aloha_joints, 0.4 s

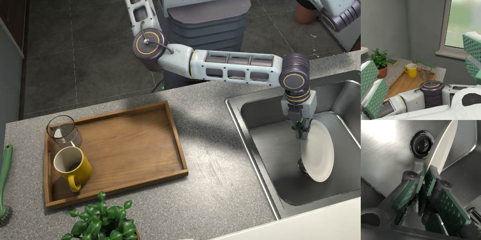R joints 72 6 -72 70 -118 75 -76, 676 136 947, 28 29 -91, 64 65 41, 5. L joints 64 26 -31 140 -116 63 49, 371 -72 1376, 37 -93 -7, -87 -37 31, 112. Torso joints 336. Camera 1037 -338 1708, -54 13 -83, 25 97 -1
[1.118, 0.459, -0.541, 2.436, -2.032, 1.102, 0.850, 1.00, 1.262, 0.098, -1.248, 1.223, -2.067, 1.313, -1.321, 0.04, 0.336]

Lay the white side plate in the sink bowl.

[1.117, 0.459, -0.542, 2.437, -2.032, 1.102, 0.849, 1.00, 1.214, 0.045, -1.285, 1.105, -2.088, 1.213, -1.372, 0.00, 0.336]
